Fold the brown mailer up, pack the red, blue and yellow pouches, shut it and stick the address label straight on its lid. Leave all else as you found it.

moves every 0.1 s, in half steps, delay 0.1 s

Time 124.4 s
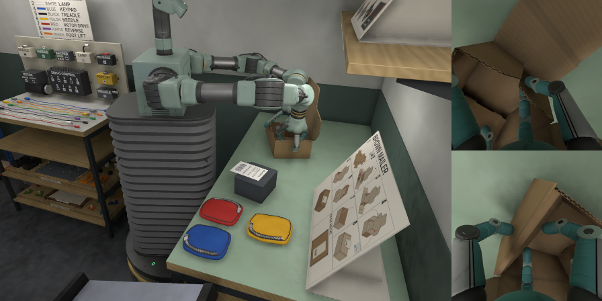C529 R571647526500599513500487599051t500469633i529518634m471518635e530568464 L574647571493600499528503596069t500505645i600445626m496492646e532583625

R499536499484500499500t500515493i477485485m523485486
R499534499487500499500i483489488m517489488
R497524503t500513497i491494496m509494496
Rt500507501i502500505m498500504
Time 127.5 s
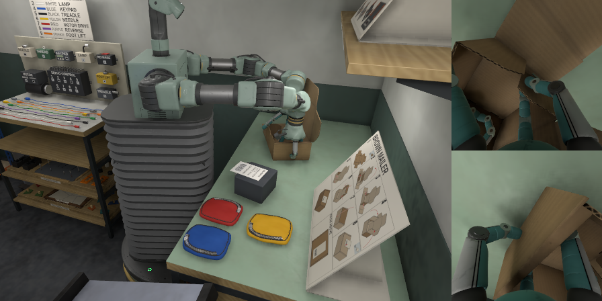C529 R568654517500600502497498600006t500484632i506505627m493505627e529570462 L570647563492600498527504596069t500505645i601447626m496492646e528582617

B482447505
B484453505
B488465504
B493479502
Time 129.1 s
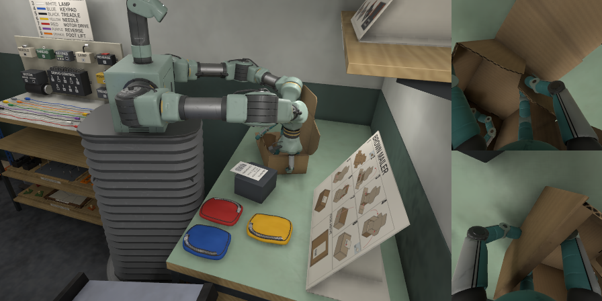C529 R560654494500600503495497600007t500482633i506505627m493505628e521570438 L561647540492600498526504596069t500505645i599446626m495492646e517583592

R497494508500498500500t500497499i504502500m496502500 Lt500497497i493493501
R499480507t500491500i513506503m487507503 Lt500493495i493495503
R499460504t500485502i524512509m476512509 Lt500489493i495498502
R499440501t500481507i532516515m469516514 Lt500485491i499502501
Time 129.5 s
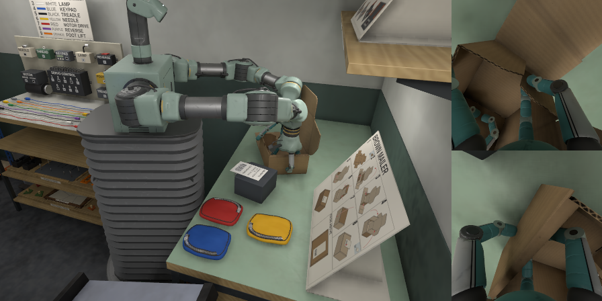C529 R560652495500600503494497600034t500470634i519512631m481512631e521569439 L561647540492600498526504596069t500508645i594438626m496495646e517583592

R497430497t500483509i527514513m471515513
R497426494t500495506i509505506m478511507
R499426493t500502502i497499501m488505503 Lt500494499i507506498
R499438482499500499500t500504501i493496500m504497501 Lt500492498i510508496
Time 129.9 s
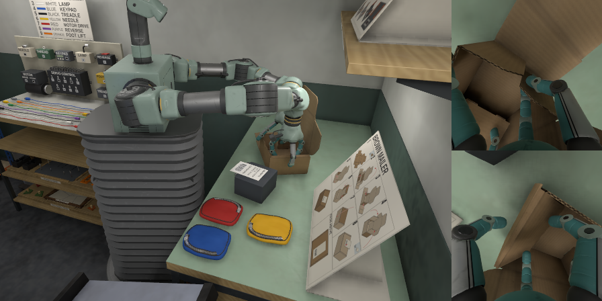C529 R559641495500600503494497600081t500456642i541524643m452527644e520563438 L561647539492600498526504597068t500507645i594441628m495494646e517583592

R499454470497500500500t500502500i495497500m513493499 Lt500489497i510508496
R499468459494500500500t500505497i494496499m505498502 Lt500486494i503508500
R502476456494500500500t500512497i486492496m514493501 Lt500485491i496503505
R502482467t500499500i501500500m506497498 Lt500485489i490495506
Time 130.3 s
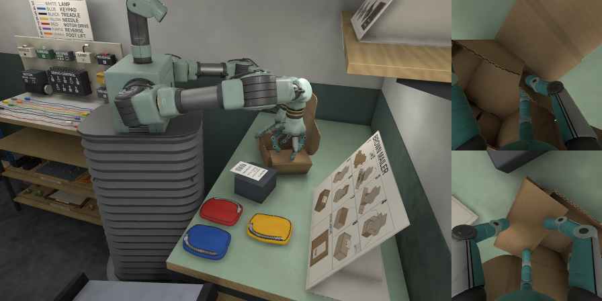C529 R560634490500600501494499600066t500462641i533519642m459523645e519557435 L561647539492600499525503597070t500505647i604450624m495493647e517582592

hold
Ri507504502
Rt500498501
hold
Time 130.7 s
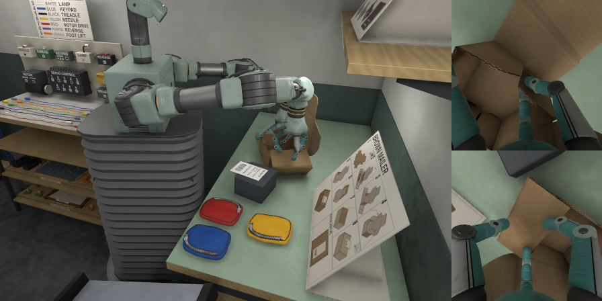C529 R560632487500600500494500600064t500460642i534519643m465520642e518555433 L561647540492600498526504597068t500504645i598444627m496491646e517582592

Ri501501500
hold
R497498497
R496498496i501501500
hold
R497498497
hold
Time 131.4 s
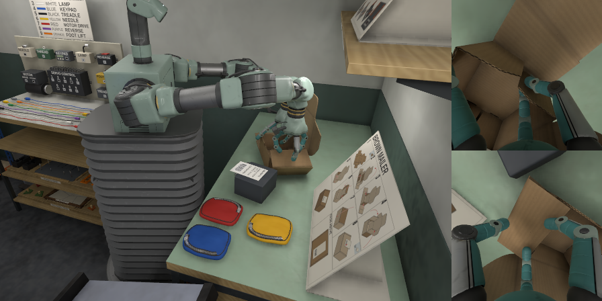C529 R560632486500600500494500600065t500460643i535520642m465520642e518555432 L561647540491600498526504596068t500504645i598444627m496491646e517582592

hold
R499500484518500501500
R502504470538498502500
R502508459554498503500
R500510460558498504500
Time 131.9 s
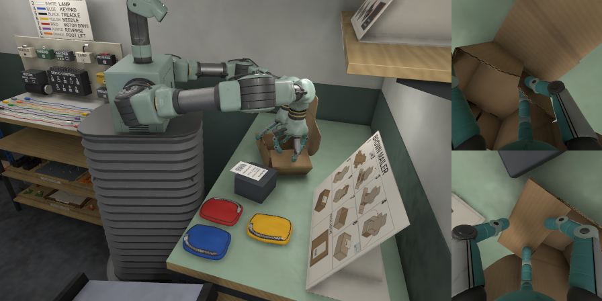C529 R560633485500600508494492599065t500460643i535521642m465520642e516557426 L561647540491600498526504596068t500504645i597443627m496491646e517582592

R500512469558500504500
R500512477558500504500
R500514486557500503500
R499516493557500503500
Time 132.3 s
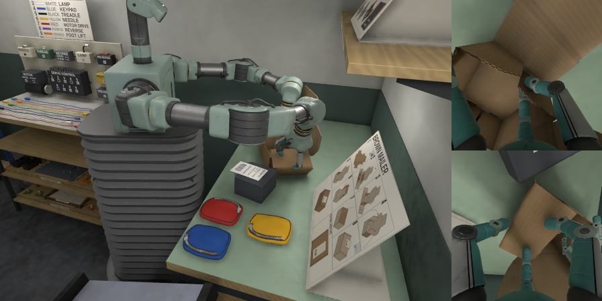C529 R561635480496589545494455589065t500460643i535521642m465520642e509574406 L561647539492600498526504597068t500504645i597444627m496491646e517582592

R499514507548500503500
R497508523535500502500
R496496538
R493486547503500500500
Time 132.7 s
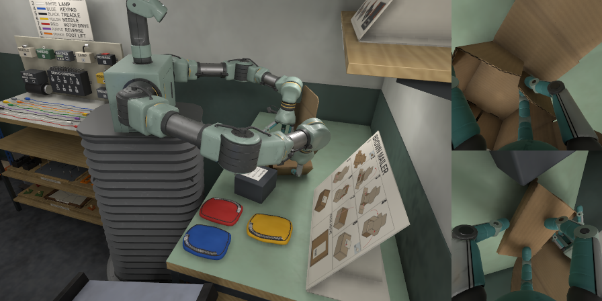C529 R561637481495575566495434575065t500460643i535521642m465520642e506583402 L561647539492600498526504597068t500504645i597444627m496491646e517582592

R493484552490500499500
R494488554480500497500
R494494551476500498500
R494498545476500498500
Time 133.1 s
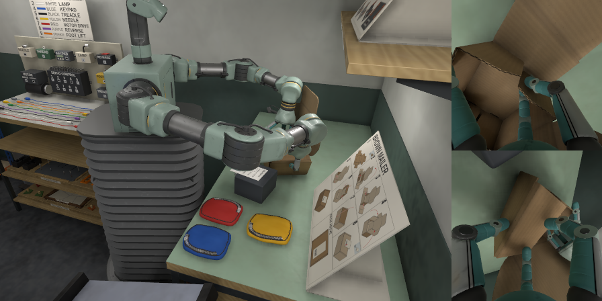C529 R560635490496578563494437578065t500459643i535521642m465520642e510579408 L561647539492600498526504597068t500504645i597444627m496491646e517582592

R496500530
R496500516
hold
hold
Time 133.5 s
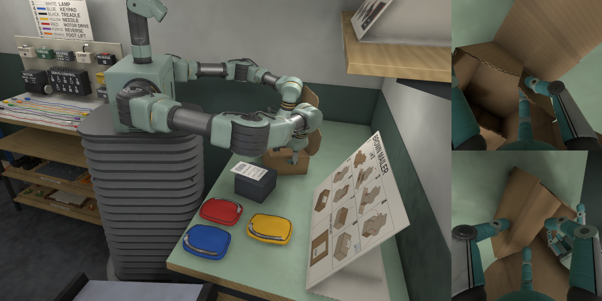C529 R560636495496583556494444583065t500459643i535521642m465520642e512577412 L561647540492600498526504597068t500504645i597443627m496491646e517582592

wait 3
R499498504
hold
hold
R497498503
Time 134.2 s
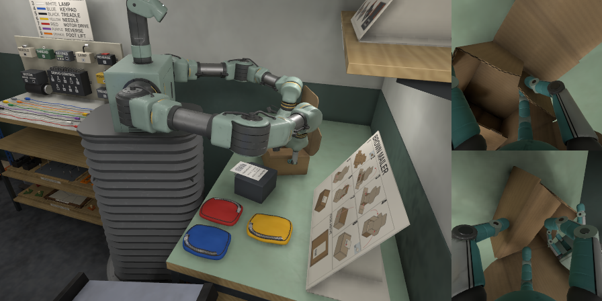C529 R560636495496583556494444583065t500459643i535521642m465520642e513577412 L561647539492600498526504597068t500504645i597444627m496491646e517582592

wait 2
R497500500t500501499i492495490m507496490
R497504497503500500500i489494490m510494490
R499506496i490494492m510495492
R499506496504500501500t500505498i500500502m500500502
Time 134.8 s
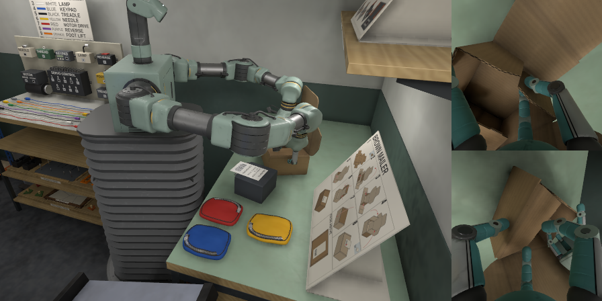C529 R559636495496583556494444582052t500460642i527516634m473515634e512578412 L561647539492600498526504597068t500504645i597444627m496491646e517582592

R499504496503500500500t500506498i501500503m499500503
R497504494504500499500t500507498i497498497m503498497
R497504494504500499500t500508493
R497504494t500507493
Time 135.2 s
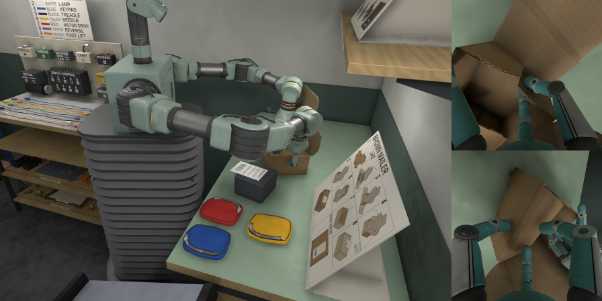C529 R560637494496581558494442581044t500465640i524514633m476514633e512579411 L561647539492600498526504597068t500504645i597444627m496491646e517582592

R497504497497500500500t500506492i497498498m503499498
R499504499492500500500i498499499
R499504501477500497500t500502498
R499506504466500497500i499499500m501499500
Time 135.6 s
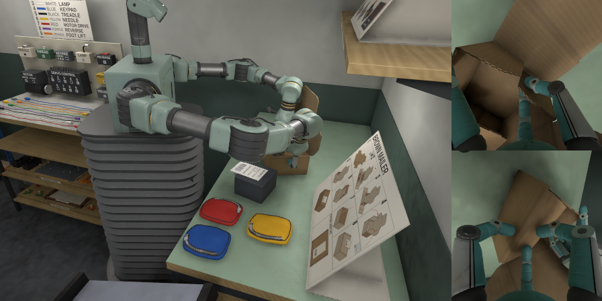C529 R560638493496582557494443582036t500471632i521512631m479512630e512579411 L561647539492600498526504597068t500504645i597444627m496491646e517582592

R497510506455500497500t500503500i497498500m503498500
R497516508452500497500t500503500
R497522506453500496500t500503500i497498500m503498500
R499526504458500497500t500503500i497498500m503498500
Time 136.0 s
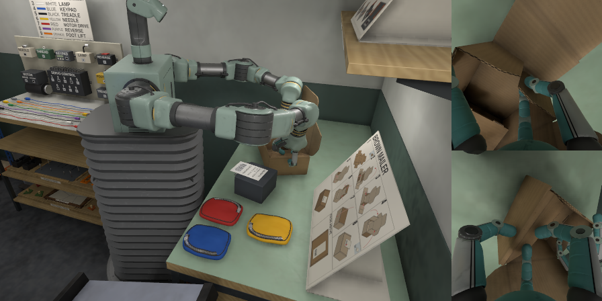C529 R560640493497593537493463593031t500473631i519511630m481511630e516571419 L561647539492600498526504597068t500504645i597443627m496491646e517582592

R499528501463500497500t500504499i497498499m503498499
R499530501469500497500t500504499
R497532500475500497500t500503500i499499501m501499501
R497534500479500498500t500501501m499500502
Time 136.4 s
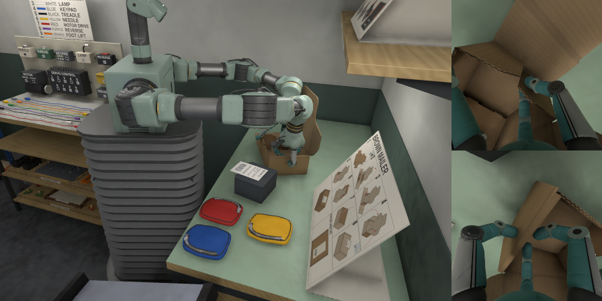C529 R560645493499599515492485599024t500476631i516510629m485510629e519567430 L561647540492600498526504597068t500504645i598443627m496491646e517582592

R497534500484500499500i501500502
R497532500489500500500t500499501i502500501m498500501
R497522500i502500501
Rt500501501i500499501m500499501
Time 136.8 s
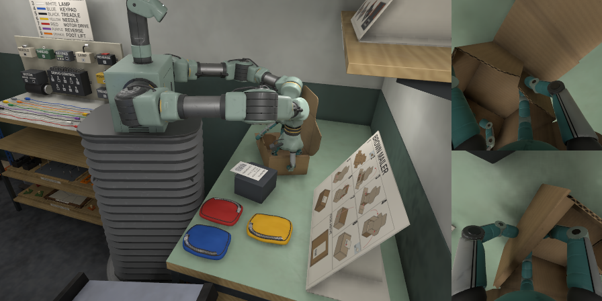C529 R560652493500600504492496600026t500477632i516510631m484510631e521568437 L561647540492600498526504597068t500504645i598443626m496491646e517582592

Ri500499501
Rm500499501
hold
Rt500502499i498498499m502498499
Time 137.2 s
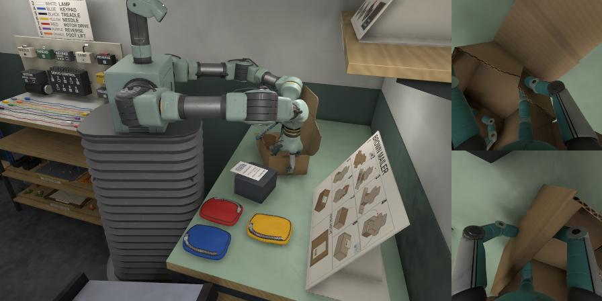C529 R560653493500600503492497600025t500477633i517510632m483510632e521569437 L561647540492600498526504597068t500504645i598443626m496491646e517582592

R499500499t500509495i490494493m510494493
Rt500512493i486491490m514491490
R497500497t500513493i487492491m513492491
Rt500511495i493495497m507495497
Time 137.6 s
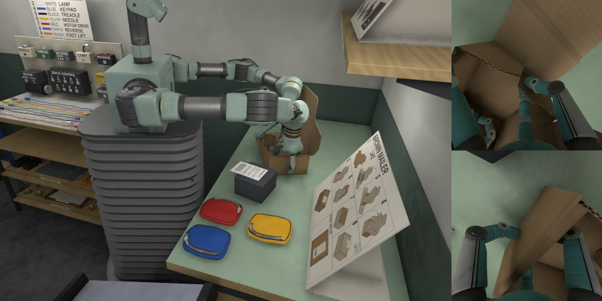C529 R560653492500600503493497600007t500482630i507505626m493505626e521569437 L561647540491600498526504597068t500504645i598444626m496491646e517582592

R497496500t500512495i493495497m507495497
R496498499t500512494i492494495m508494495
Rt500514492i490493493m510492492
R496502499t500515492i489491492m512491491
Rt500515491i488491491m512491490
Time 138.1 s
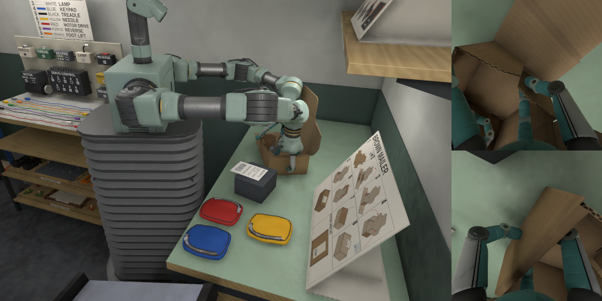C529 R560653492500600503492497600005t500484632i506505628m494505629e521569436 L561647540492600498526504597068t500504645i598444627m496491646e517582592

Ri488490489m513490488
R496508499t500516490i487491489m513489487
R496510499t500516489i486490488m514489486
R496514499
R496518499t500517489i485490487m515490486
R497522500i485489486m516489485
R497524500t500517489
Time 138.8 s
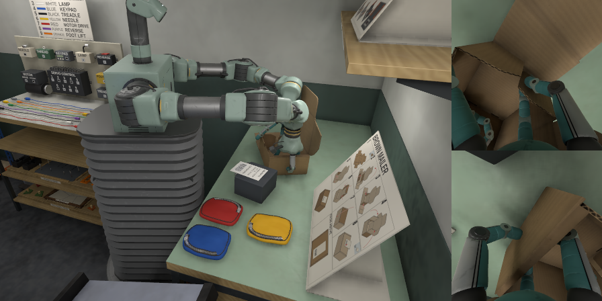C529 R560653492500600503493497600005t500484632i506506628m494506629e521569437 L561647540492600498526504597068t500504645i598444627m496491646e517583591

R497524500t500518487i484488485m517488484
Ri483488484m517488483
Rt500519487i483488483m518488483
Ri482487483m518487482
hold
R496522501499500501500
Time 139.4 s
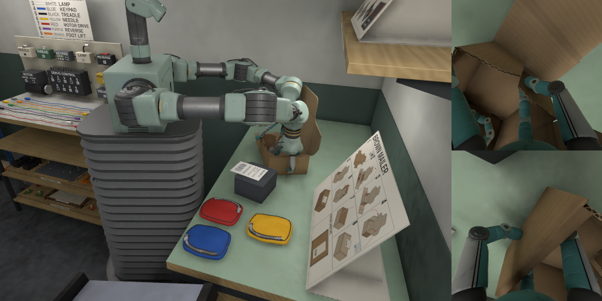C529 R560653492500600503493497600006t500485631i506506628m494506629e521569437 L561647540492600498526504596068t500504645i598444627m496492646e517583591

R496522501493500501500
R496522501486500500500
R496522501480500500500e507496550
R497522500477500500500e508500557
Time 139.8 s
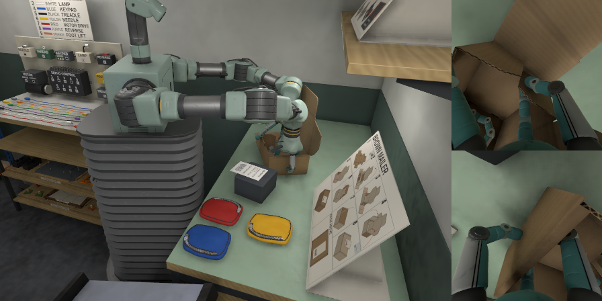C529 R560654492501600496493504600005t500485631i506506628m494506629e522568441 L561647540492600498526504596068t500504645i598444627m496492646e517583591

R496522499477500500500
R496520499476500498500
R496520499476500498500
R496518499477500500500
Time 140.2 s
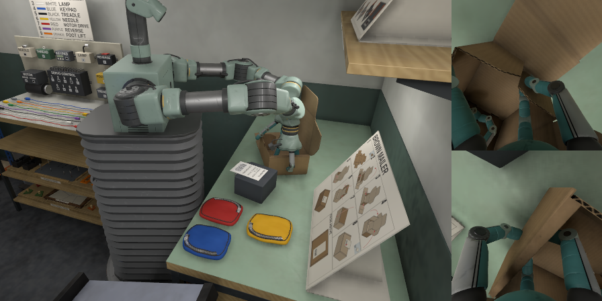C529 R560654491502599485493515599005t500484631i506506628m494506628e522566447 L561647540492600498526504597068t500504645i598443627m496492646e517583591

R496518499483500500500
hold
hold
hold
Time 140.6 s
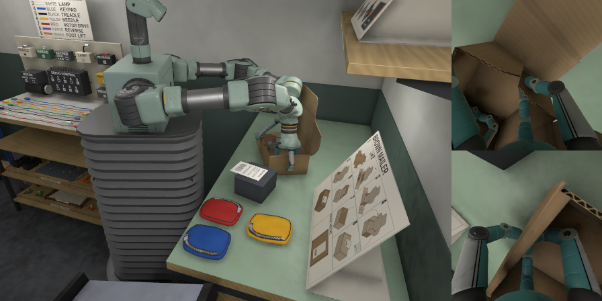C529 R560654491503597476494524597006t500484632i506505628m494505628e522565454 L561647540492600498526504597068t500504645i598443627m496492646e517583591

R496514496503500503500i483488484m518488483
R497510497508500503500t500514490i489492491m511492490 L501498499501500501500
R496506499514500503500t500501498i504500500m497500500 L501498499500500503500
R496502499517500503500t500492501i514506504m486506504 L501496499501500504500
R496498499517500503500t500491502i516507505m483508505 L501494499500500503500
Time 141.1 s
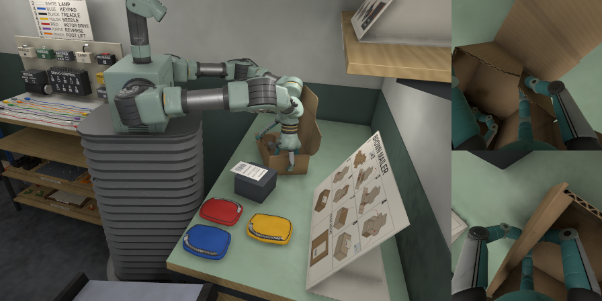C529 R560654492502598480493520598006t500483632i506505628m494505628e522565451 L561647540490600498526504596068t500504645i597443627m496491646e518582591

R496492501517500503500t500491503i514507505m484508505 L500494497501500504500
R496490501520500500500t500497500i510505503m490505502 L499492499
R496494501521500502500m498501500 L497492500500500506500
R497504500523500500500t500501499i504501501m502499500
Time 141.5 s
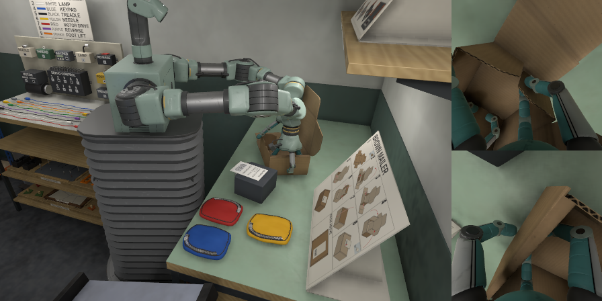C529 R560654492500600490493510599037t500474634i522513633m476513633e522566445 L562646539488599499526504596068t500504645i597443627m496491646e518582590

R499512501520500500500i500499500 Lt500500499i501501500
R499518501514500500500i497499500 Li502501499
R497520500t500503499i496498498m503498498 Li503501498
R497514500t500507497i492496496m506496496 Lt500494497i501502500
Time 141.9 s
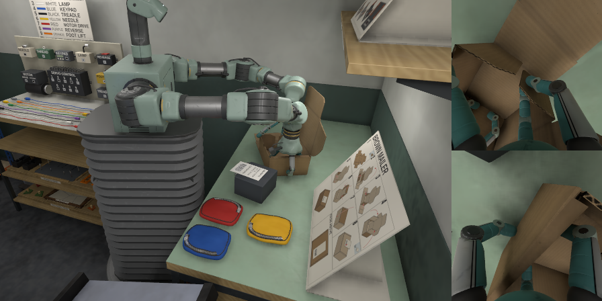C529 R560656493500600502493498600037t500474633i524514633m478513633e521569438 L562646539486599498526505596070t500508646i599443626m497494646e518581589

Rt500509496i490494494m509494494 Lt500490495i499501501
Rt500507497 Lt500487493i497500502
Rt500504499i497498499m503497499
Rt500502500i502501502m499500502 Lt500496498i498498500
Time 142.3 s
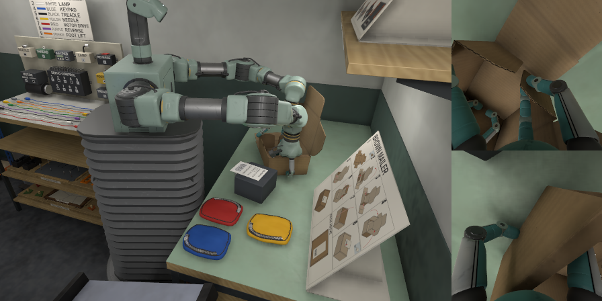C529 R560658492500600503493497600021t500480630i515509628m485509628e521571438 L562646540486599498526505596069t500508646i599445626m496494646e518581589

Rt500501501m497501503 Lt500494497i498496500
Rt500500501i504502502m496502502 Lt500491496i498495499
Rm496502502 L499500499t500487494i498494499
Rt500499501i503502501 Lt500485493
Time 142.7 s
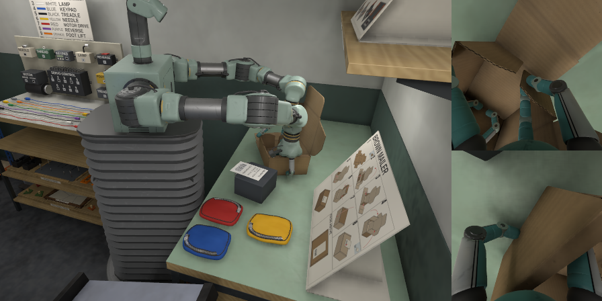C529 R560657492500600503493497600023t500480631i517510630m484510630e521571438 L562646540486599498526505596069t500508646i598442626m496494646e518581589

Lt500483491i498499501
Ri502501501m498500501
hold
Lt500500499i500506503
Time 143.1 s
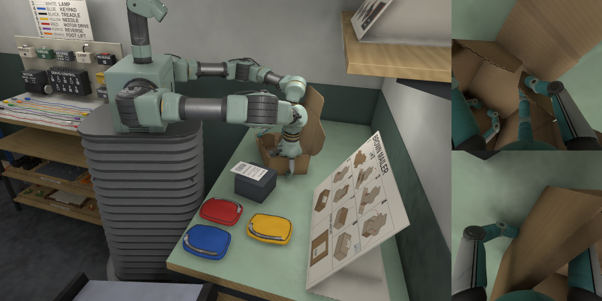C529 R560658493500600503493497600028t500478632i519512631m482511631e521571438 L562646540486599498526505596070t500504646i598439625m496491646e518581589

Ri501500501 Lt500501498i495511509
Lt500500496i493511509
Rm499500500 Lt500495494i492508509
L499500501500500497500t500490492i492505507m508507494
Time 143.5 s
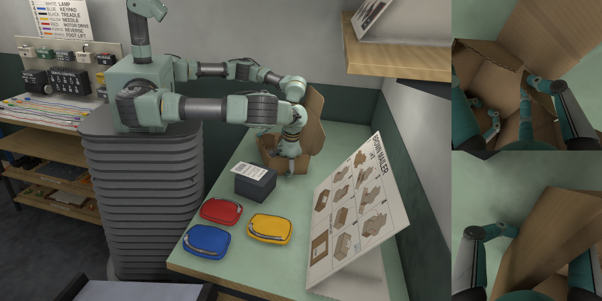C529 R560658493500600503493497600029t500478632i520512632m481512632e521571438 L562646539485599498526506597069t500510645i598445627m496496646e518581588

Lt500484492i493504506
Lt500482493i494503506
hold
hold
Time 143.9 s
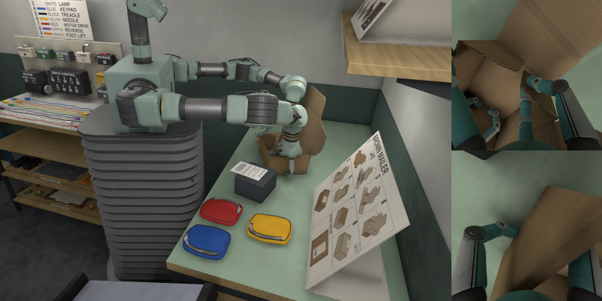C529 R560658493500600503493497600030t500478632i521512632m480512632e521571438 L562645539485599498525506597068t500506645i597445628m496493646e518581589

hold
hold
Rt500504498i495497497m505496497 L496502501
R499498499t500511494i486492491m514491491 L496504501
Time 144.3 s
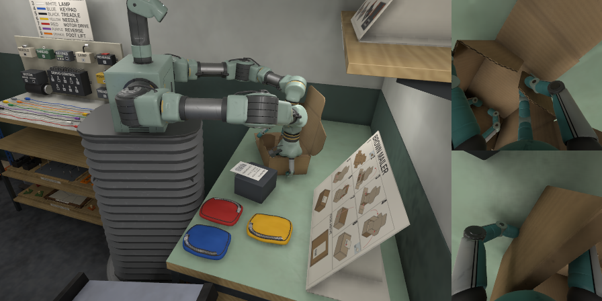C529 R560658493500600503493497600030t500478632i520512632m480512632e521571438 L562645539486599498525506597068t500504645i597445627m496491646e518581589

R499498499500498500500t500517489i478487483m522487483 L496506501
R499496499t500517490i481489485m521488483 Lt500488493
R497496500t500517490i488491493m513491492 L497504500
R499496499t500518489i491491495m511490493
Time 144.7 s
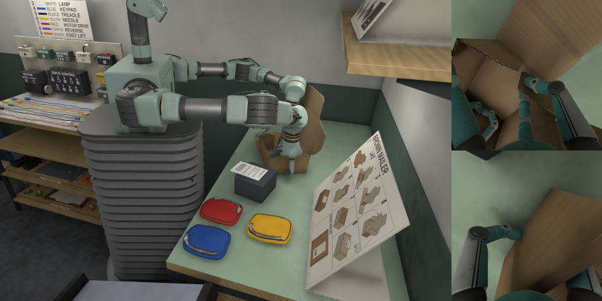C529 R560658492500600503492497600007t500484630i507507625m493506626e521571438 L562646540486599498526506596068t500504645i598445627m496491646e518581589

Rt500520487i489489493m512489491
R499498499t500521484i488488490m514487488
Rt500522483i488487489
hold
hold
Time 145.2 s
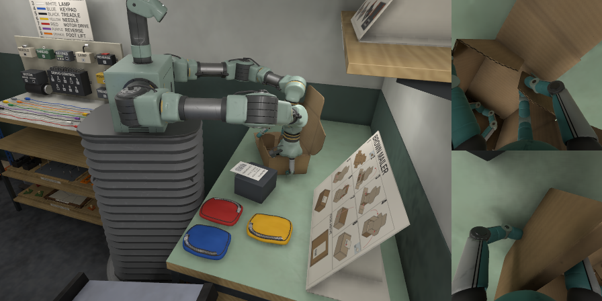C529 R560657492500600503492497600006t500485633i506506628m494506629e521571438 L562646540486599498526506597068t500504645i598445627m496491646e518581589

Rt500522481i488486488m513486486
hold
hold
Rt500519484i493488493m509487490
Rt500516487i498490497m505489494
Rt500514488i501491499m502490496
Rt500513489i503492501m500491498
Rt500512490i505493502m498492499
Rt500512491i505494502m497493500
Rt500511492i505495502m496493500
Rm496494500
Rt500510493i505496502
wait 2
R499506499m497494501
R499512499t500509494i502496500
R499516499
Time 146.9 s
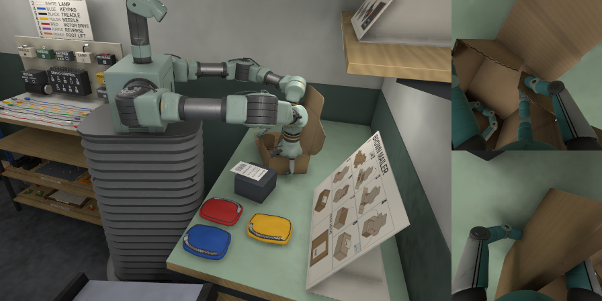C529 R560657492500600503492497600008t500485632i510506631m493506629e521571438 L562646540486599498526506596068t500504645i598445627m496491646e518581589

R499520499
R499524499m497494500
R497526500
R497524500
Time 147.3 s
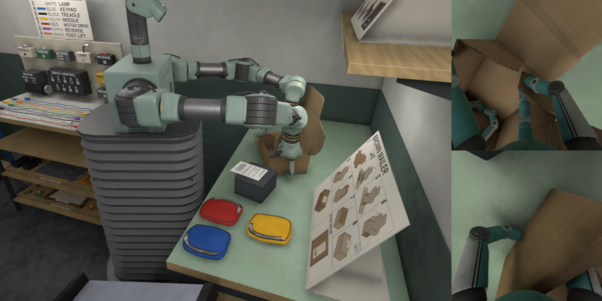C529 R560659492500600503492497600009t500486630i510507630m492507630e521572438 L561646540486599498526506597068t500504645i598445627m496491646e518582589

Rt500506499i496497497m502497498
hold
hold
Ri498497500
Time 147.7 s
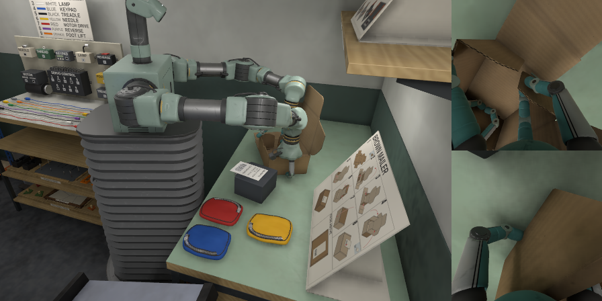C529 R560660492500600503492497600007t500486630i509507628m493507628e521573438 L561646540486599498526506596068t500504645i598445627m496491646e518582589

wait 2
R497516500500500506500
R497516500499500510500
R497518500500500514500
R497518500499500516500
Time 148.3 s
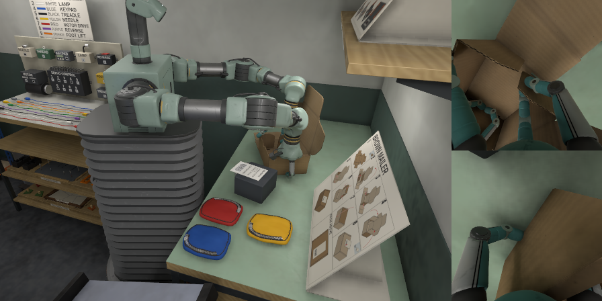C529 R560660492498600503492497600007t500486630i509507628m493507628e521573439 L561646540486599498526506597068t500504645i598445627m496491646e518582589

R496520501499498516500
R494520500499498516500
R494522500499498516500
R494522500500500514500
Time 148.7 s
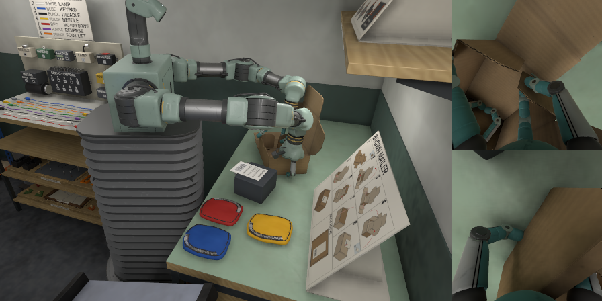C529 R560660492490599502492497600007t500487630i509507629m494507627e522575442 L561646540486599498526506597068t500504645i598445627m496491646e518582589

hold
hold
hold
R494526500497498511500
